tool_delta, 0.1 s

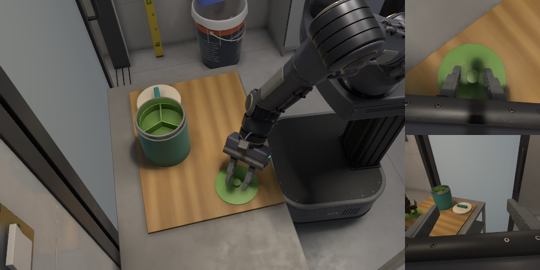R 135 564 1091, -79 11 -60, -60 0 80, 110. L 42 874 445, -29 84 -47, -85 0 52, 37. Base. Camera 1685, -5 83 56, 100 6 0

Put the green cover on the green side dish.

R500500500500500500500 L500500500500500500463
